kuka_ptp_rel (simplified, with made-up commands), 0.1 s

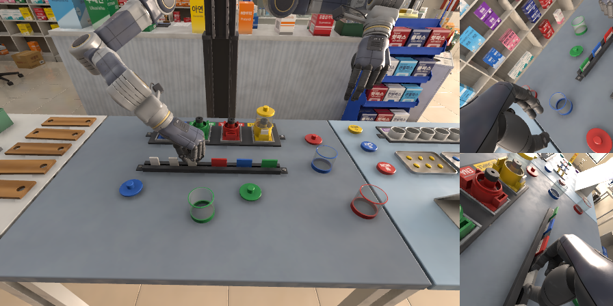R joints 31 65 -82 67 96 -67 -62, 525 -63 41, 0 0 -100, 0 100 0, 10, tips 15 28 124, 16 62 126, 7 43 71, -10 40 63, -21 39 57. L joints 95 87 -82 107 96 -62 -10, 425 373 202, 0 0 -100, -93 36 0, 29, tips 15 -25 125, 23 -69 126, 6 -69 125, -10 -40 66, -21 -39 60. Torso joints 566. Base. Camera 982 36 445, -77 1 -64, 0 100 2

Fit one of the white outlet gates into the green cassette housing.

R: GRIP(0.0)
R: SET_little({little_x 1.0, little_y 0.0, little_z -0.5})
